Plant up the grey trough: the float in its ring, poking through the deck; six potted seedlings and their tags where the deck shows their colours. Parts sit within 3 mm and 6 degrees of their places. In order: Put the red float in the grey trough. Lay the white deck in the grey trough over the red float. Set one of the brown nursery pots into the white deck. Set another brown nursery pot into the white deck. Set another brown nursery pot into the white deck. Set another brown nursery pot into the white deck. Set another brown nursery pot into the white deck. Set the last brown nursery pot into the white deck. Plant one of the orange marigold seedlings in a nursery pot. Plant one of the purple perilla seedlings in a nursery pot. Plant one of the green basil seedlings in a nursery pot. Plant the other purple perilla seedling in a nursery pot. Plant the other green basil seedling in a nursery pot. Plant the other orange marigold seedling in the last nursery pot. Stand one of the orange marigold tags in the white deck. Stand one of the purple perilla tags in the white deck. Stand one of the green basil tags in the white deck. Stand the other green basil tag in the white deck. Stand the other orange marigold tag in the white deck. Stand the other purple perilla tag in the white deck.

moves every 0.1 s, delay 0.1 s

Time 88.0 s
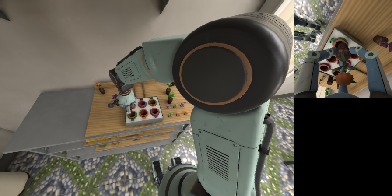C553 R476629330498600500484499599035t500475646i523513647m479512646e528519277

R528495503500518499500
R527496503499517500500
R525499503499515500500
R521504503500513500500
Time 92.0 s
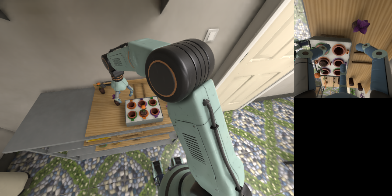C553 R457627353500600500527500596074t500455647i539523647m461522646e512536293

R467505518
R473506515
R480508512500499500500
R487509508
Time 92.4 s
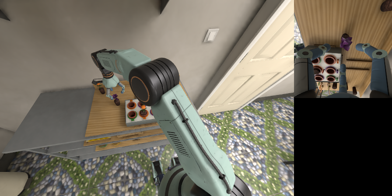C553 R444629360500600500527500596074t500455647i539523647m461522646e503549299

R493507504
hold
hold
hold
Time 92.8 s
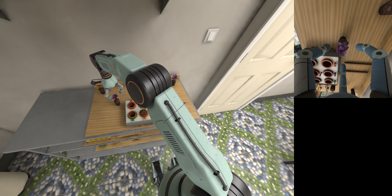C553 R443631361500600500527500596074t500455647i539523647m461522646e501552300

R501509500t500505500i496498500m504497500
R501519500501500500500
R501528499t500505500i496497500m504498500
R500532499t500505500i496497500m504498500
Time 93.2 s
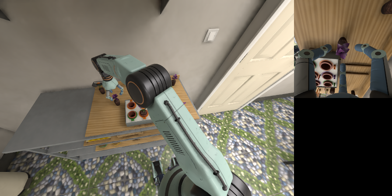C553 R443638361500600501527499596066t500460647i536521647m465520646e501553300

R500531500t500505500i496497500m504498500
R500527500t500505500i496498500m504498500
R501521500t500505500i495498500m504498500
R501516500t500505500i495498500m504498500
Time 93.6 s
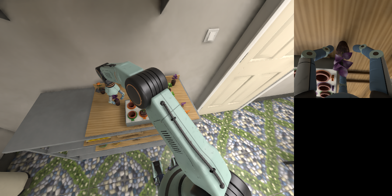C553 R443650361500600500527500596055t500466647i531518647m469518646e499558302

R500507500t500505500i496498500m504498500
R500502500t500505500i496497500m504498500
Rt500505500i496497500m504498500
Rt500505500i496497500m504497500
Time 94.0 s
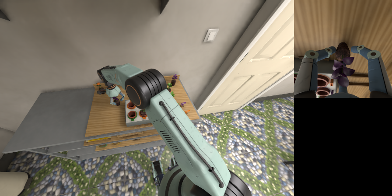C553 R443652361500600501527499596044t500472647i526515647m473516646e499558303

Rt500505500i496498500m504497500
Rt500505500i496498500m504497500
Rt500500499i500500499m504498500
Rt500499499i500500499m504498500
